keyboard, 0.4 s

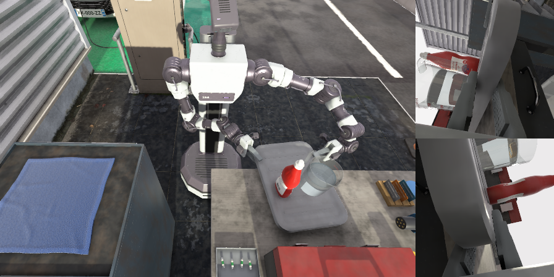R 258 818 492, 54 -2 -84, -1 -100 2, 23. L 504 819 522, -93 -1 -37, -1 100 -2, 23. Camera 1753, 1 79 61, 100 -1 0

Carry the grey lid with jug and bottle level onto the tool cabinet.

R> r2 x22 L> x23
